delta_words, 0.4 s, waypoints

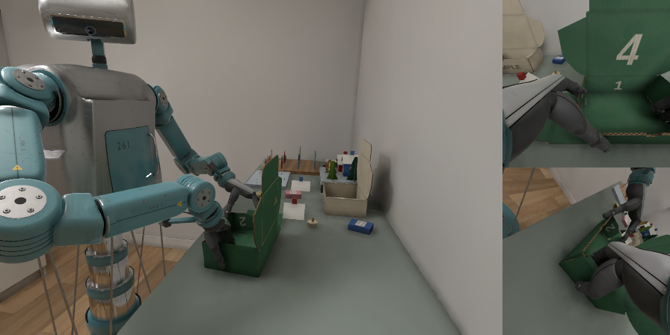R -65 387 628, 21 96 -16, 25 11 96, 17, tips 15 33 123, 21 65 125, 4 65 124. L -20 354 818, 0 78 -63, -100 -4 -5, 96, tips 15 13 123, 22 -105 125, 2 -111 124. Base. Camera 412, 0 23 97, 100 -1 0

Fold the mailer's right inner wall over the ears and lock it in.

R down 4 away 1 tipnear 3 cw 1 tipleft 1 close 16t502512496i499491498m500497500 L down 1 tipaway 0 close 7t500496501i493491496m508516502 B500500500
